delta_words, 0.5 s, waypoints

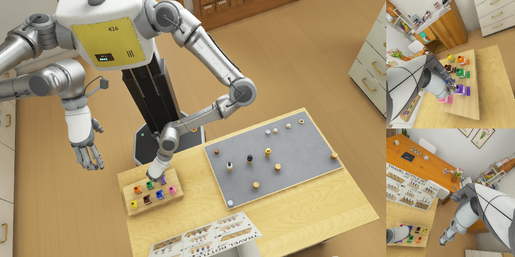R -375 706 369, 0 100 0, 5 0 -100, 104, tips 9 -10 133, 25 112 135, 7 113 135, -11 113 131. L -302 1147 433, 0 100 0, 65 0 76, 1, tips 17 -39 134, 17 -64 135, 7 -48 68, -11 -46 60. Base. Camera 1253, -11 86 50, 99 13 0

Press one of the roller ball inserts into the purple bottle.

R right 0 L right 1 down 13 close 1t500480493i503518493m500500500r500500501 B500500500
